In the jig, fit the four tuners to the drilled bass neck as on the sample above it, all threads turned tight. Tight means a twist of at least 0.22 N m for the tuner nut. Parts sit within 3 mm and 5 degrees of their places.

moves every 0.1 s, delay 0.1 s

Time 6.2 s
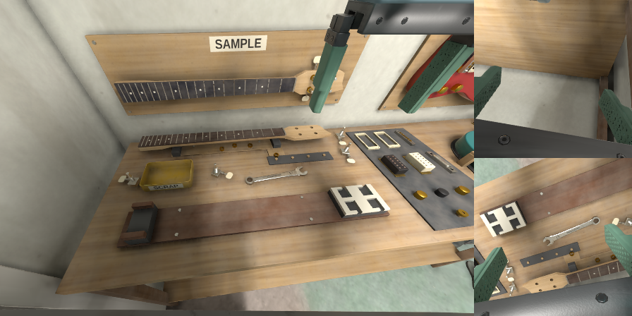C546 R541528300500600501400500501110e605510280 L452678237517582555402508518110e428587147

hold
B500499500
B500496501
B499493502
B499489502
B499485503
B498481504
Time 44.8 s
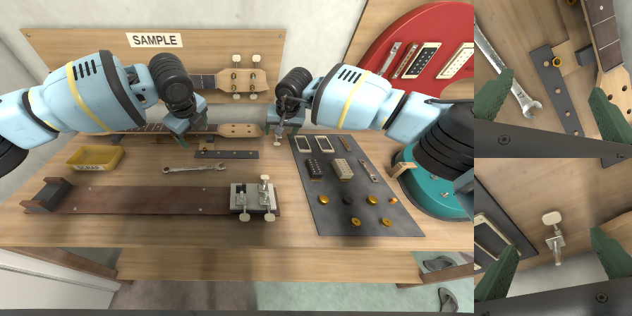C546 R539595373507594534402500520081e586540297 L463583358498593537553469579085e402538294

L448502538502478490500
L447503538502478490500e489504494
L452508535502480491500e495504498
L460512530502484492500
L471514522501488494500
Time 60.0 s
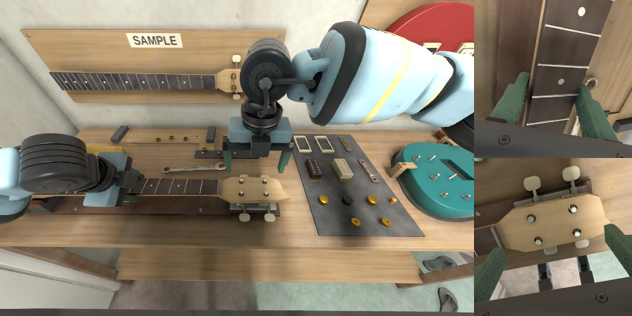C546 R510575313500600500600500498110e585526295 L432597315501591541500459591051e363548257

L500504500
L500504499
L500503499
L500503499
L500503500
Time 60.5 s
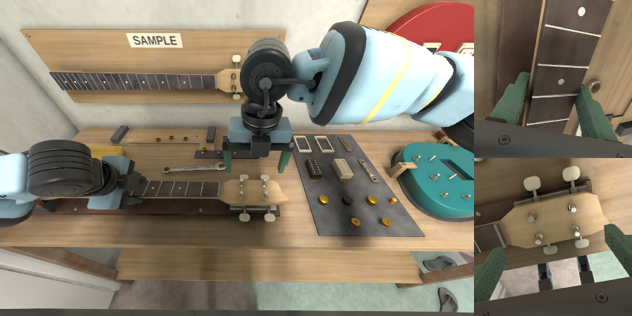C546 R510575313500600500600500498110e585526295 L432600315500591541501459591051e363549257

L501503500
L500505499
L500498500
hold
hold
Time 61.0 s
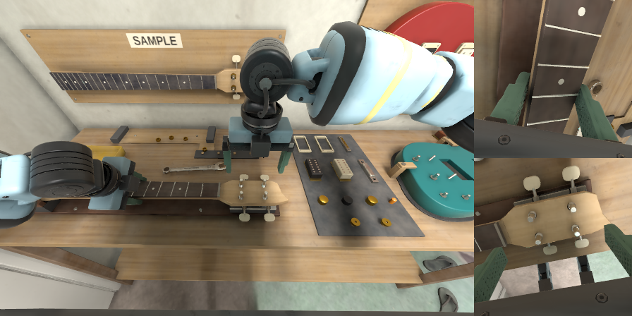C546 R510575313500600500600500498110e585526295 L432601315501591541500459591051e363550257

hold
hold
hold
L500500499500500500519
hold
hold
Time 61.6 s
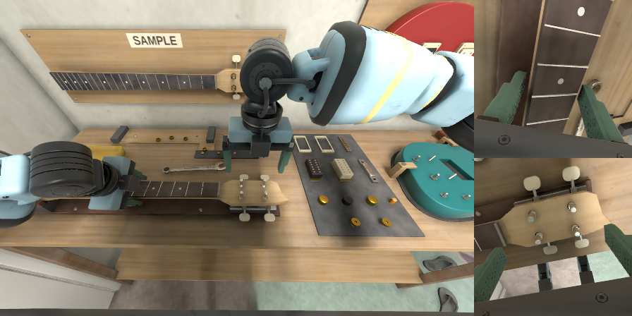C546 R510575313500600500600500498110e585526295 L432601315501591541500459591066e363550257

hold
R501500500 L500500500
R508499501 L500493497
R518499502 L500484493
R533498503 L500476490500499500500
R546498504 L500473491500498499500
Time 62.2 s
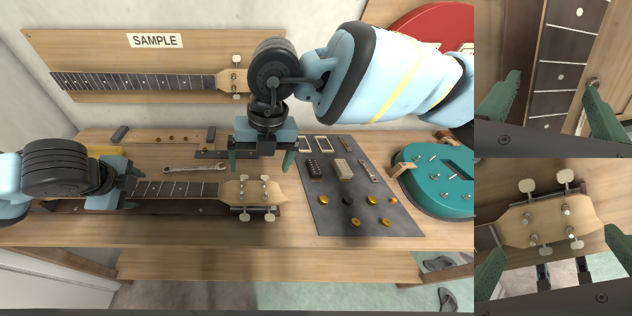C546 R514575314500600500600500498110e588526294 L432597314501591541500459591070e363548256

R556498505 L500477499499495498500
R559498506 L500485509498492497500
R560498506 L500492521497486494500
R560497506e540503470 L500496532496480492496
R558497506e536501469 L499498542495474490500
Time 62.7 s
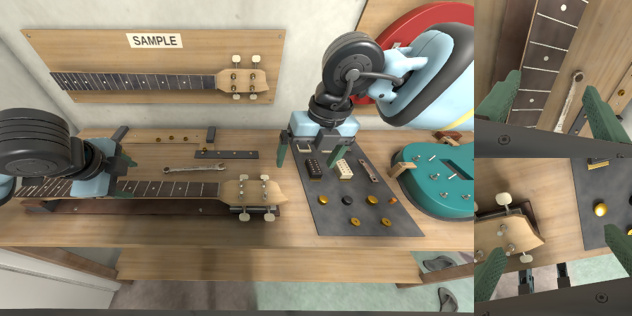C546 R546574317500600500600500498110e616529279 L432587318501593538481463591070e365546261

R557497506 L499499549495468488494
R551498505 L499501552495466488500e523500530
R543498504 L499501553495466489497
R531499503 L499500553495466490500
R520499502 L499501552495465491500
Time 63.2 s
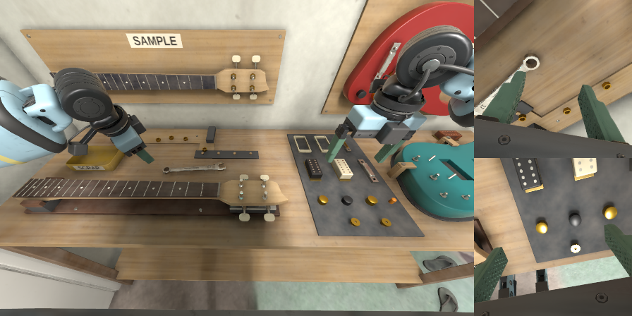C546 R574573319500600500600500498110e629532266 L431587345500596528426482565060e378547278

R509499501 L499505551495466492500
R503500501 L499509549496468493500
L499516543497471494500e537502524
L500522537497476495500e536503520
L499522527498483497500
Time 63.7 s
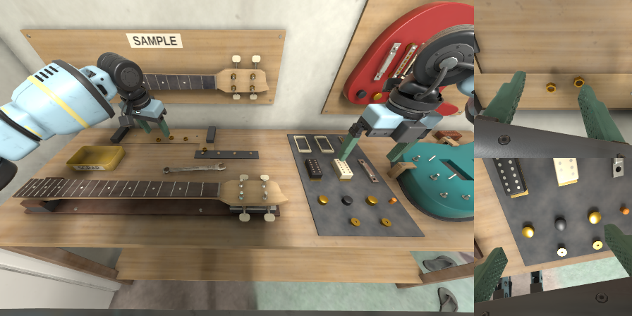C546 R577572320500600500600500498110e630532265 L431591368500598519402497517060e395548290

L499517517499489499500
L499509509500494500500
L500504503
hold
hold
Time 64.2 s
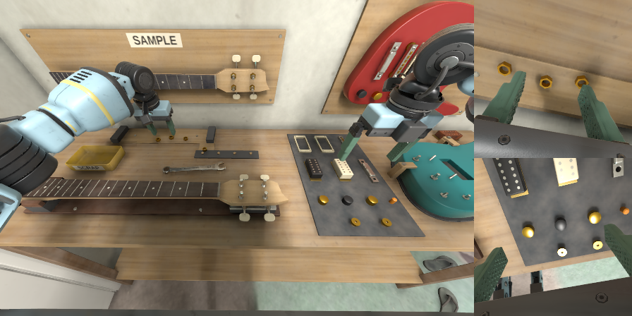C546 R577572320500600500600500498110e630532265 L430598376500599516400500498060e405549295

L501506506501499500474
L503513513501498500468
L504519515500498500500
L503520514
L501518509500499500500
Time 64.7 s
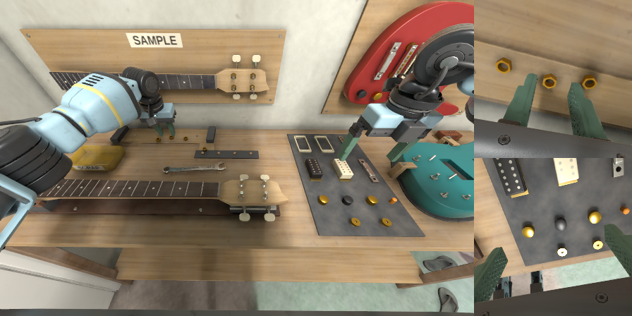C546 R577572320500600500600500498110e630532265 L431603381500599517400500496029e412551297

L500514505
L500509502
L500506501
L500503501
hold
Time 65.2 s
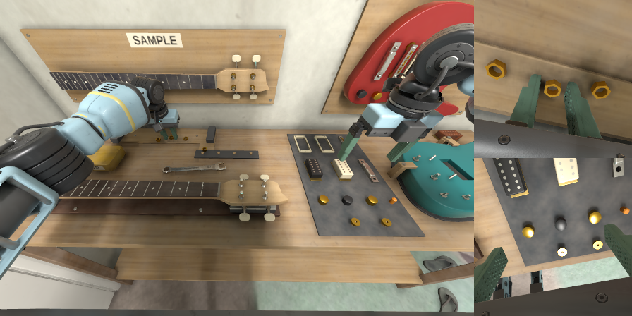C546 R577572320500600500600500498110e630532265 L432610383499599517400500495028e418553299

hold
L500503501500500500472
hold
hold
hold
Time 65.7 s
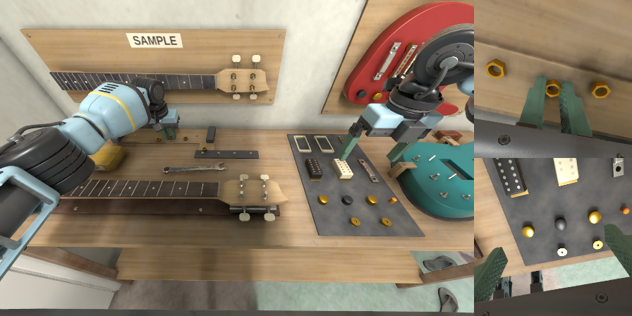C546 R577572320500600500600500498110e630532265 L432610384499599517400500495016e418553299

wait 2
L500494500
L501483499
L501465496
L503455490
L512458483e479482494
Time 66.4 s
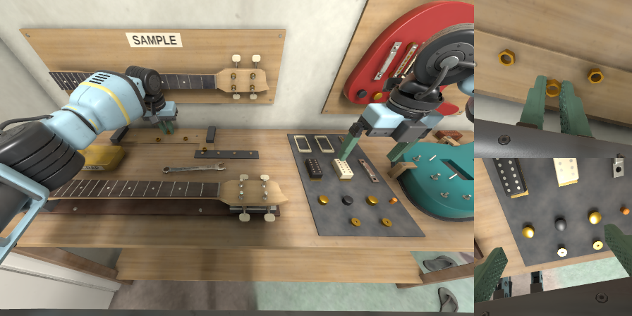C546 R577572320500600500600500498110e630532265 L432597382499598517400500495016e413548298

L523468475e479488493
L534478468499498500500e483495493
L542484462499495500500e489497496
L546490459498488500500e497499498
L546494458498482499500e503501501
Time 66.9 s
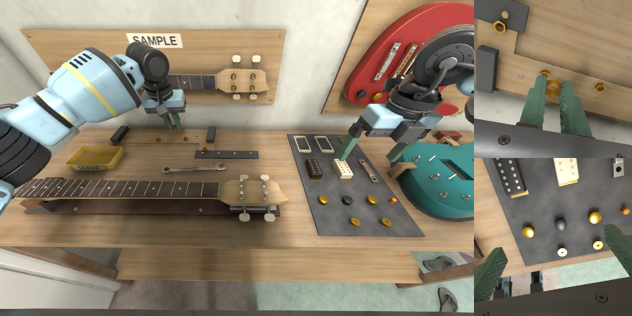C546 R577572320500600500600500498110e630532265 L451585364497599517401500486016e406544295

L547497458498477499500
L546500458498473499500
L546500459499472499500e521499507
L546500459499472499500e523488507
L546499458499472500500e527479507
